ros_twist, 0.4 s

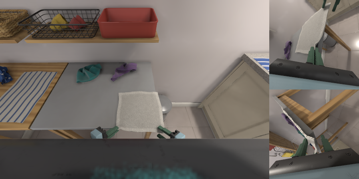R 296 -138 -9, 66 62 -41, -53 0 -85, 45. L 298 97 31, 67 -61 -43, -54 -1 -84, 3. Base. Head 0 52. Camera 130 0 580, 62 0 -79, 0 -100 0

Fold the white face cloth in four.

right_twist: {linear: {x: 0.012, y: -0.001, z: 0.024}, angular: {x: 0.00, y: 0.01, z: 0.00}}
right_gripper: {position: 0.026}
left_twist: {linear: {x: 0.000, y: 0.000, z: 0.000}, angular: {x: 0.00, y: 0.00, z: 0.00}}
left_gripper: {position: 0.003}
cmd_vel: {linear: {x: 0.000, y: 0.000}, angular: {z: 0.000}}
head: {pan: 0.00, tilt: 0.00}
